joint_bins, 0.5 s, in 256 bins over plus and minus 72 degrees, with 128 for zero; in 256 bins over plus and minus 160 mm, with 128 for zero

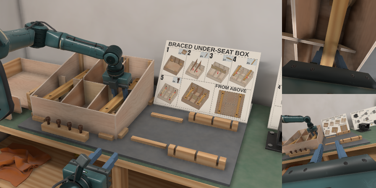R joints 17 51 -61 125 -76 -10 -64, 385 -29 181, 58 82 0, 82 -58 0, 40. L joints 71 67 -85 87 69 -74 79, 493 466 104, 15 20 -97, 82 -58 1, 37. Torso joints 502. Base. Camera 331 -756 723, 18 88 -44, 98 -20 1

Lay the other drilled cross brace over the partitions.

128 128 128 128 128 128 128 92 128 128 128 128 128 129 128 126 128 128 128 128
